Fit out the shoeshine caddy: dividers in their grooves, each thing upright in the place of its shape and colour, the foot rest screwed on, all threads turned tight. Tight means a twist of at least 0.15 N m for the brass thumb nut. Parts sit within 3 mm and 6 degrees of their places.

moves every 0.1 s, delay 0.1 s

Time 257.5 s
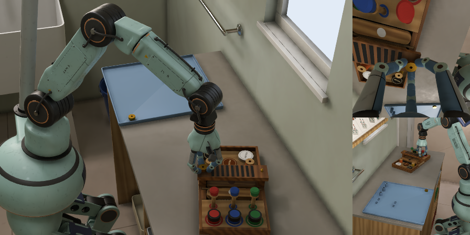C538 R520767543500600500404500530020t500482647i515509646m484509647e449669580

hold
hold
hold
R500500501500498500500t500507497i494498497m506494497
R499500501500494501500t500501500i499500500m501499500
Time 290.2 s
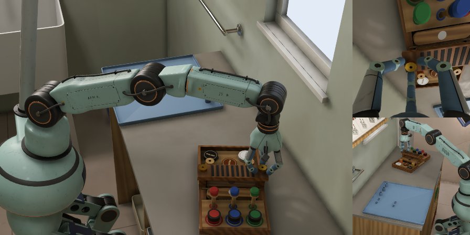C538 R564767542499600499418500557032t500476647i521512647m479512647e481711568

hold
R500500500
Rt500506500i496498500m504498500
R500500500500501500500t500510500
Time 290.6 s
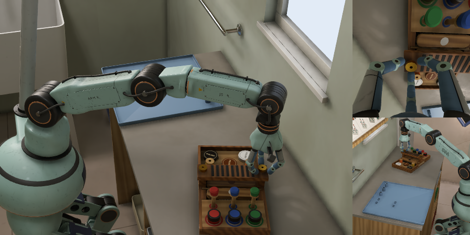C538 R564767542499600499412500548032t500476647i521512647m479512647e481712568

R500500500500503500500t500505500i495498500m504498500
R500500500500507500500t500500499i495498500m505498500
R499500500500513500500t500499499i495498500m505498500
R499500500500524500500t500504499i498499499m502499499
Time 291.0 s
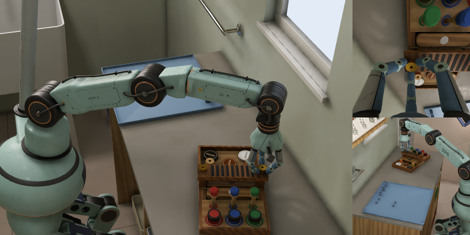C538 R564767542500600499415500553023t500480647i517510647m483510647e481712568

R500500500500535500500t500508498i495497497m505497497
R501501500500544500500t500511496i490496494m509493494
R500501500500549500500t500510496i488495494m510492494
R500500501499551500500m509491494
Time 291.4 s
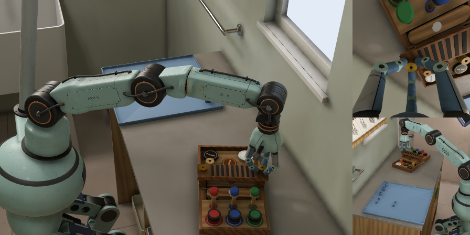C538 R564767542499600499451501587020t500482647i516508646m485510647e481712568

R500500501499551500500
R500500500500552499500i489496495
R500500500500552499500
R500500500500551500500
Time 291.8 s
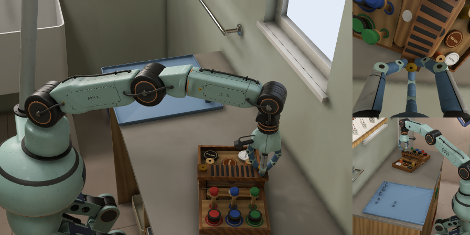C538 R564767542500600499526501596020t500483647i516508646m485510646e481711569

R500500500500551500500
R500500500500552500500
R500500500500552499500i488497495m509491495
R500500500500552499500
